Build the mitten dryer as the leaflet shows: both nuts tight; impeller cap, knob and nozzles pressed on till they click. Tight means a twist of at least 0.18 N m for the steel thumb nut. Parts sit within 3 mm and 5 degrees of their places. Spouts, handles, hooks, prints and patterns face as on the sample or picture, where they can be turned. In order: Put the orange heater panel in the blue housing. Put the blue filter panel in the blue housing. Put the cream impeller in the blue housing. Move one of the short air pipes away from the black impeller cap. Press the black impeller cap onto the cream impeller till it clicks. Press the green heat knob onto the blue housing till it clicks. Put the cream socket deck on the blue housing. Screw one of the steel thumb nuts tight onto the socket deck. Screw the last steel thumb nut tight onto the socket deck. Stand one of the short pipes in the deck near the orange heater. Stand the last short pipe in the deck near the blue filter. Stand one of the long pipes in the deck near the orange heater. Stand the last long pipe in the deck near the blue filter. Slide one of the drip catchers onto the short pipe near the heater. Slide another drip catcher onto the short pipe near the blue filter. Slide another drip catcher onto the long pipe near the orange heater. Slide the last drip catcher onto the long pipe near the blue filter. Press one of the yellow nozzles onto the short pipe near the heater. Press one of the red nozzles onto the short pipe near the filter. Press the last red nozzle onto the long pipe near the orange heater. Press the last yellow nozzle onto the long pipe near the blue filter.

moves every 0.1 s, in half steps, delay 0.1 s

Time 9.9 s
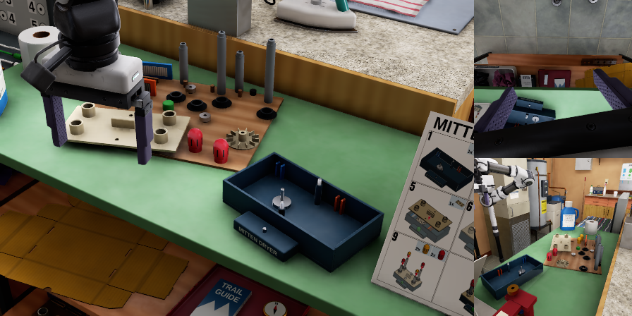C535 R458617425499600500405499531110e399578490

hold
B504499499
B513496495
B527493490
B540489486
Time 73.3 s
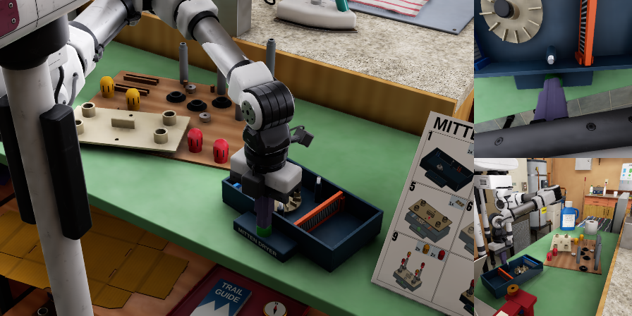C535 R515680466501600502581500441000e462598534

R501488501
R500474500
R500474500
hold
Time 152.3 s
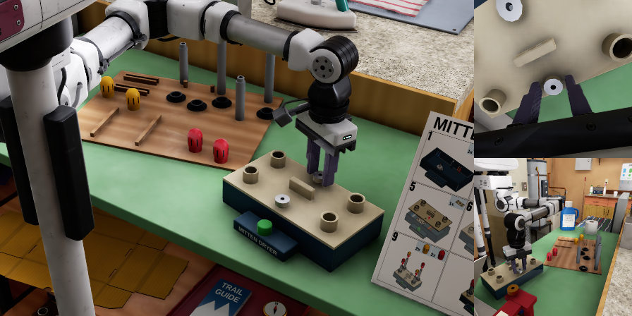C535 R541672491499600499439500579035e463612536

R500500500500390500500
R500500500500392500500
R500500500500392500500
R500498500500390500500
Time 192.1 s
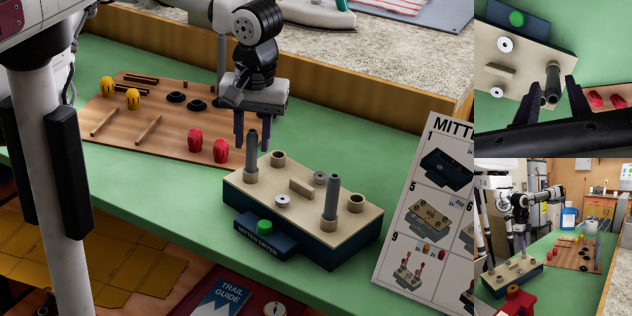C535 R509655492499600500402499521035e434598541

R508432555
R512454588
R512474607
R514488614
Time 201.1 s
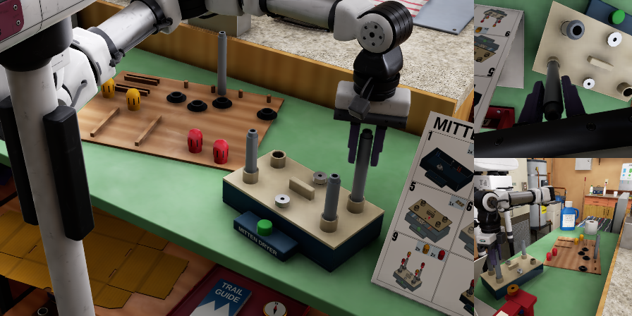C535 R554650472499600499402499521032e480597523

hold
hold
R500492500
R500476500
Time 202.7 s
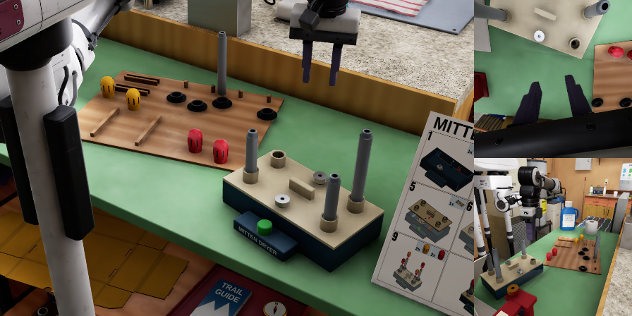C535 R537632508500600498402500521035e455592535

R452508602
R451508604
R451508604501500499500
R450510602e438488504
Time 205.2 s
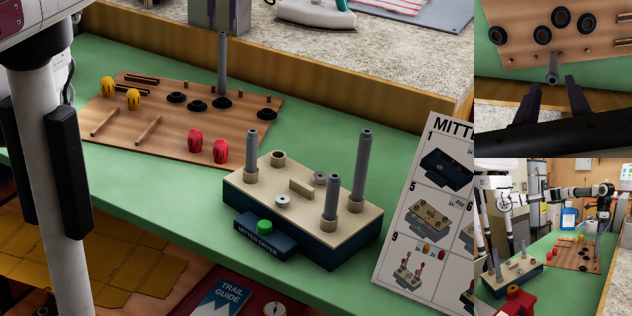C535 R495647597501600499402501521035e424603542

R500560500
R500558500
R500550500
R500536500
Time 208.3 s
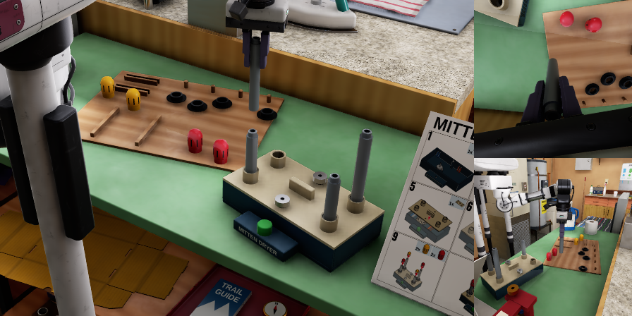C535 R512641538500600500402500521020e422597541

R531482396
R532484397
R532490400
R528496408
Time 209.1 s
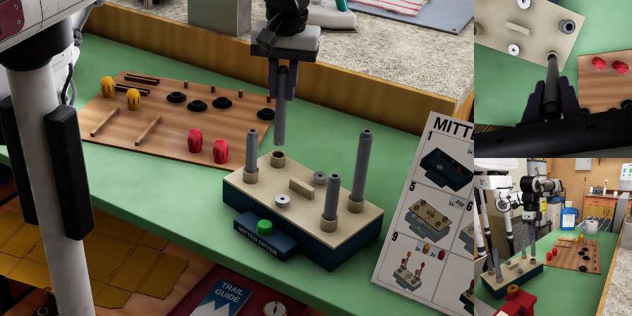C535 R522640505500600500402500521020e439591539

hold
R500500500
R500502500
R500514500
R499524501
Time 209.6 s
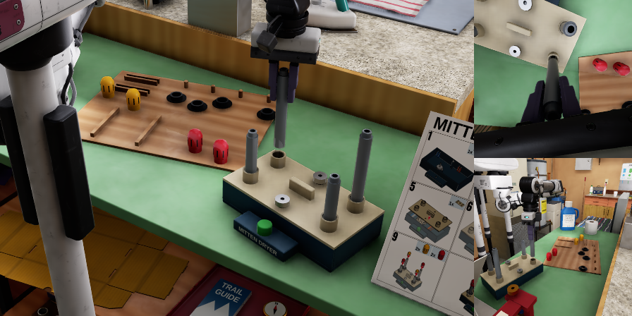C535 R522640504500600500402500521020e439591539

R499530501
R500530500
R500534500
R500538500
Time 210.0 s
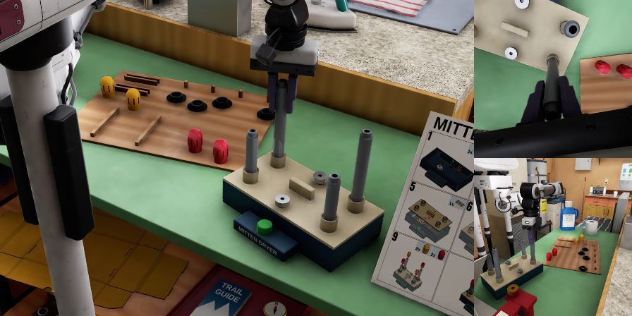C535 R522646504500600500402500521020e439594539

R500536500
R500528500
R500518500
R501516501
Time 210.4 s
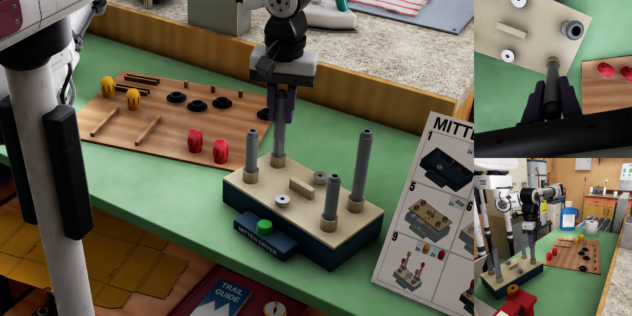C535 R522651504500600500402500521020e439596540

R501510501
R501504501
R500502500
hold
hold
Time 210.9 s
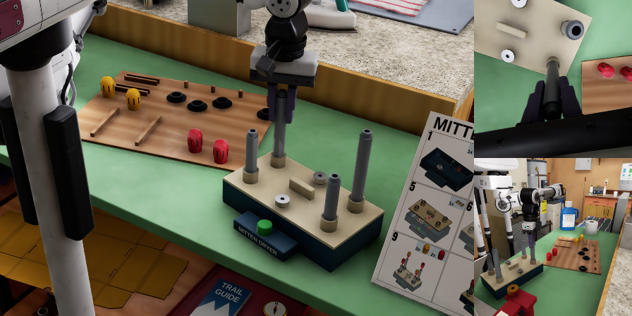C535 R522651504500600500402500521020e440596540

R501502501500500500524
hold
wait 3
R500500500
hold
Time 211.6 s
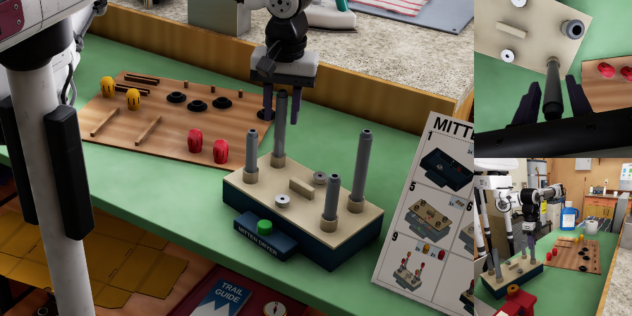C535 R522651504499600500402500521044e440596540

hold
R500492500
R500478500
R499456501
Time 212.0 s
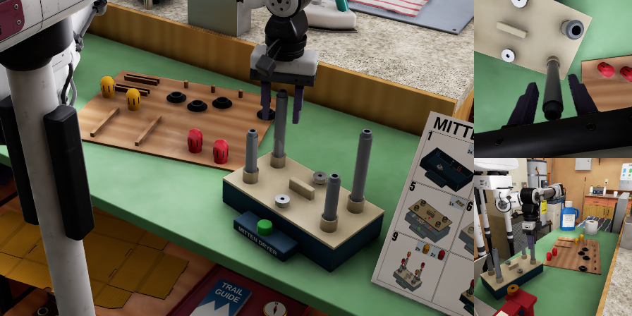C535 R522650504500600500402500521044e439596540

R499432501
R500430516503500500500
R500448543506500500500
R499484571513500498500
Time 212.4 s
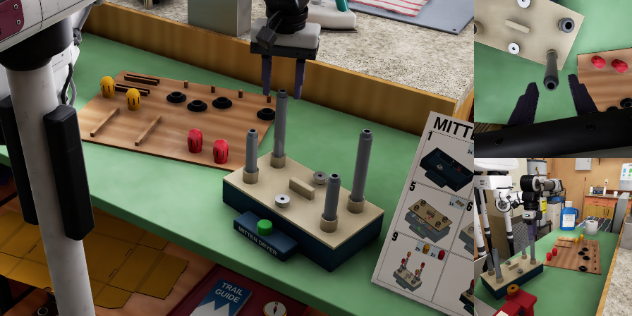C535 R522637506500600501402500521044e439590538

R497522591522500496500
R498548599528500495500
R498558599529500494500
R498560599531500492500
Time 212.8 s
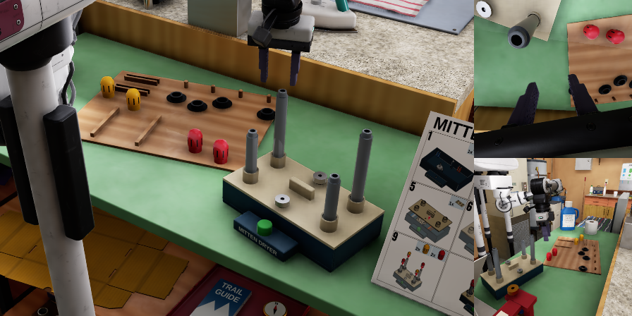C535 R522642525503599516402499521044e434590539

R496560598531500492500
R496560598531500492500
R497560597531500492500
R497560597531500492500
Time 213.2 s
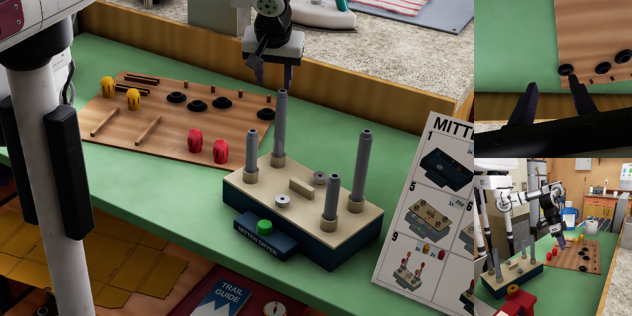C535 R521655546507593537402500520044e429593540

R499560595531502492500
R499562592528502493500
R498566584524500494500
R498560565518500495500
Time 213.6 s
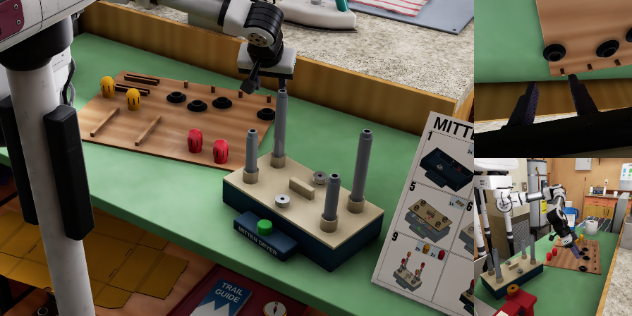C535 R521667565512583555402500521044e426598541

R500548540
R500532518
hold
hold
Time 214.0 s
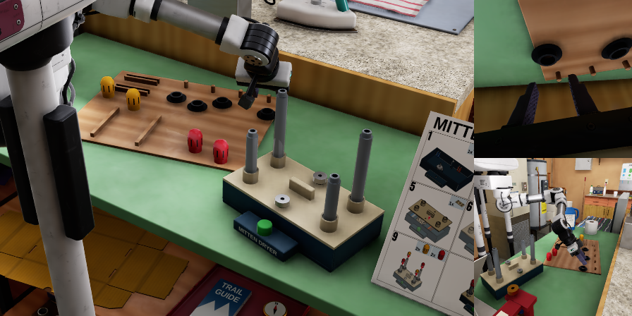C535 R521676573513579559402501521044e426604542

hold
R500500500
R500510500501500501500e501510501
R501526499e506520502
R501540499e504528504
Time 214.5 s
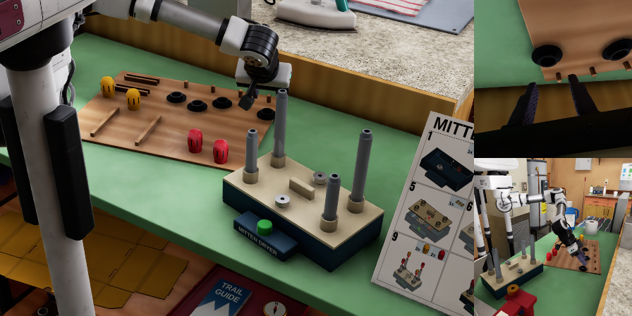C535 R521676573513579560402500521044e427605543

R501544499e506524502
R501536499e503522503
Re501512501
hold
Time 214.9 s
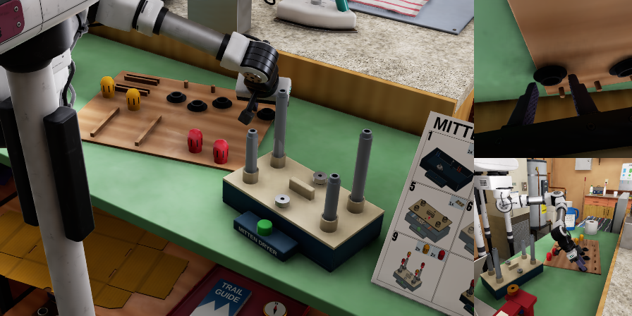C535 R521685573513579560402500521044e428610543

hold
R500500500
R499500501500500500460
R500500500500500500460
R500500500500500500460
hold
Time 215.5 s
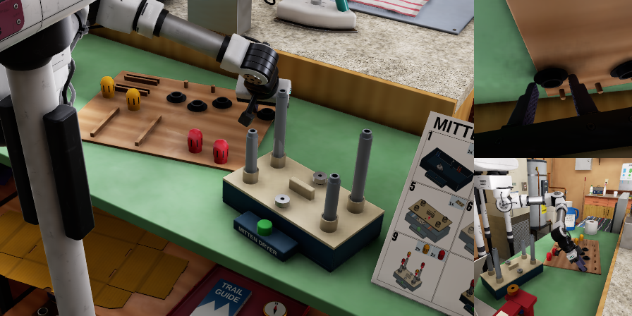C535 R521685573513579560402500521044e428610543

hold
R500500500500500500469
hold
hold
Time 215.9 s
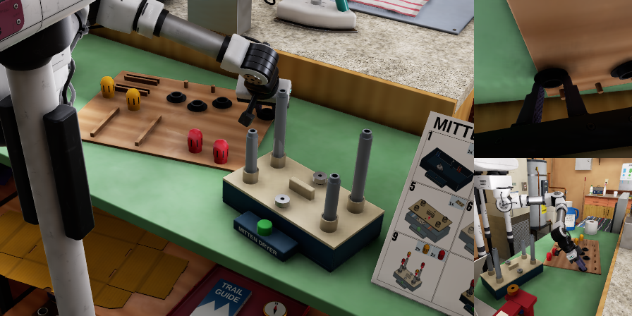C535 R521685573513579560402500521028e428610543

R500492500
R499474501
R499446501499504501500
R500418500495512503500
R503402497491520508500
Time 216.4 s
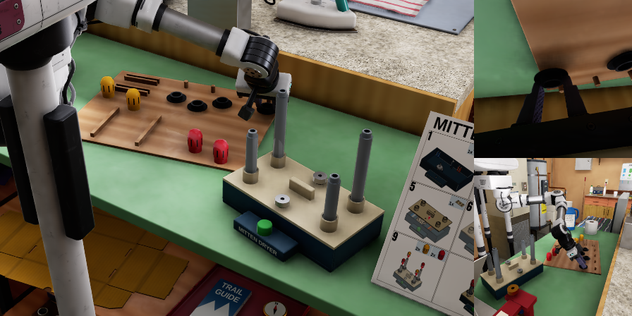C535 R521680573513579560402500522028e427607543

R503398497488528511500
R505400488488534511500e474452487
R506404478489536509500
R508410464489536509500
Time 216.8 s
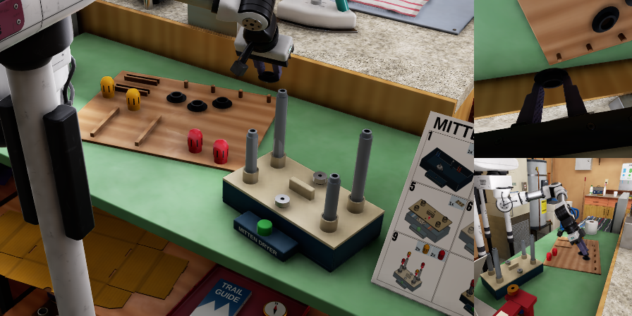C535 R522659571519584550408496540028e422595540

R511416448489536509500
R514428433491536508500
R516442418490538505500
R518458407492538503500
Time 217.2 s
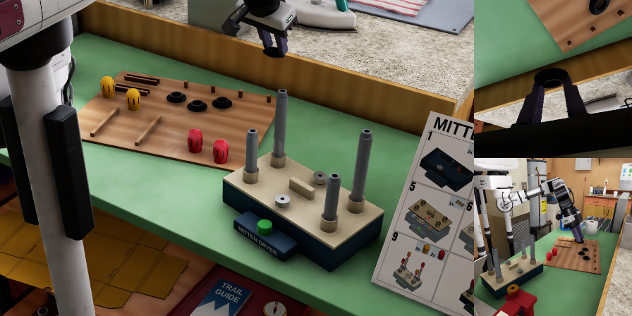C535 R524641561525589538422495563028e419587538

R518470401493538502500
R521478398492538501500
R521482395492538501500
R521486395493538499500
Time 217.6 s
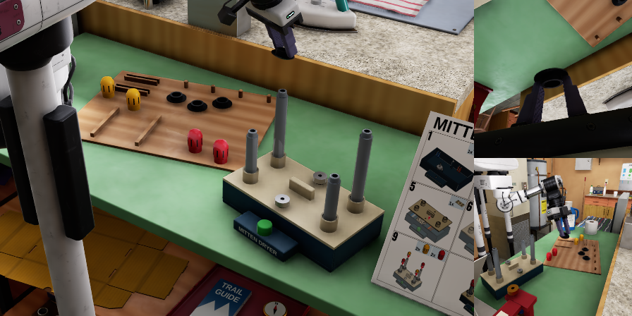C535 R527634541533591525443498582028e419585537

R521486395494540498500
R521484395494540495500
R521484395495538493500
R519484397497538492500
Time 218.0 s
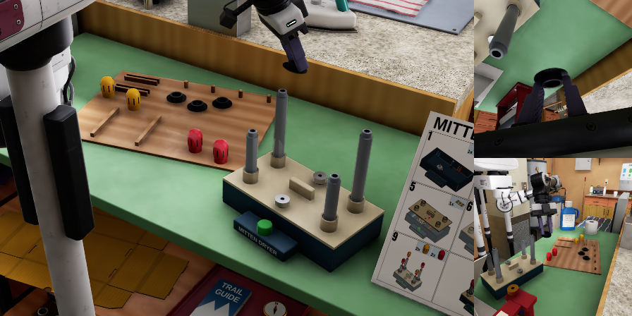C535 R531631519539591511468502595028e422587538

R519484397497538492500
R519484397497538492500
R521484395498538490500
R521484395499538489500
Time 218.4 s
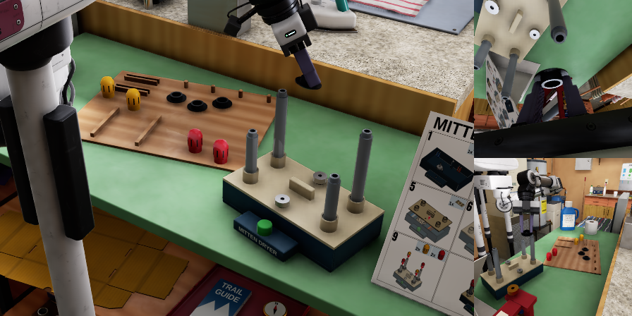C535 R535628497546589498495505600028e428589539

R519488394499536486500
R519498397500536484500
R519512397502536483500
R516534407500532484500
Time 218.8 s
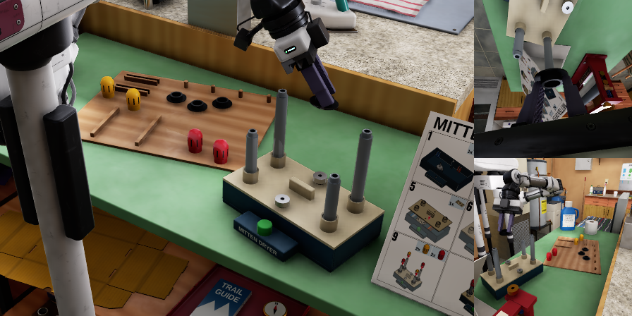C535 R539626476551584485522504597028e438591539

R512560423501526487500
R508570448499518492500
R504560474
R501538493499502499500
